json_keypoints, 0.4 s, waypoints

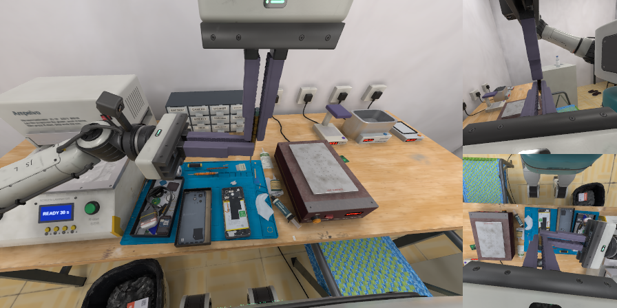R 350 -62 333, 1 0 -100, 12 99 0, 9. L 350 -52 301, -13 -99 1, -99 13 -2, 8. Base. Head -5 46. Camera 150 -7 488, 69 -6 -72, -9 -100 0
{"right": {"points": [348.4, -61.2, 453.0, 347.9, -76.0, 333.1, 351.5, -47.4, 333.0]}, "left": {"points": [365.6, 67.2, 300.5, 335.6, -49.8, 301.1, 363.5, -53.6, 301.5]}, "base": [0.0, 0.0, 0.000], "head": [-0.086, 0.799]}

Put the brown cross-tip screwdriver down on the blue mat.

{"right": {"points": [346.5, -60.1, 453.1, 345.5, -88.2, 333.2, 352.0, -33.2, 333.0]}, "left": {"points": [366.9, 67.6, 300.5, 341.6, -50.1, 301.4, 361.4, -52.7, 301.5]}}
